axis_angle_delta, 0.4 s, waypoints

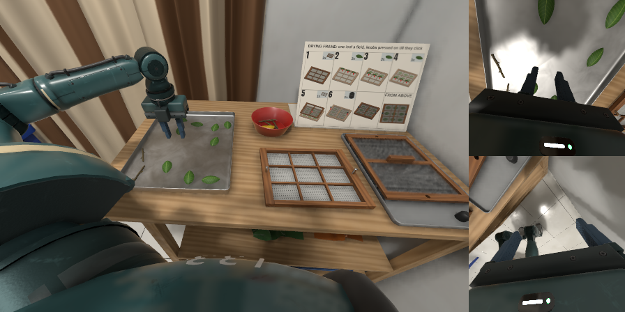R 418 -360 129, 0 0 -100, 0 -100 0, 110. L 383 441 70, 5 0 -100, 53 -85 3, 34. Base. Head 32 44. Camera 99 43 409, 61 38 -70, 53 -85 0

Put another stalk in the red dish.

left position: -9.1 5.5 -1.1; rotation: -0.04 0.16 0.99 19.7
base: 0.0 0.0 0.0
head: -0.2 0.0
